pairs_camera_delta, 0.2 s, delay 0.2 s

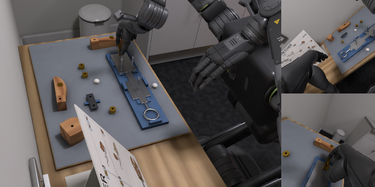R -73 -165 1087, -31 74 60, -35 -68 65, 20, tips 15 23 124, 16 71 125, 7 45 63, -10 42 56, -22 41 51. L 191 -42 796, -9 71 70, 95 -15 27, 96, tips 15 12 123, 21 -106 124, 4 -106 125, -13 -107 122, -28 -104 102. Camera 718, 9 -71 -70

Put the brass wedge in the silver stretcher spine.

R: position x=+0 y=+8 z=+8 rotation rx=+0.0 ry=+0.0 rz=+0.0 grip=-15 thumb thumb_x=+1 thumb_y=+16 thumb_z=-4 index index_x=+2 index_y=-16 index_z=-4 middle middle_x=+0 middle_y=+0 middle_z=+0 ring ring_x=+0 ring_y=+0 ring_z=+0 little little_x=+1 little_y=+0 little_z=+0 | L: position x=+0 y=+0 z=+0
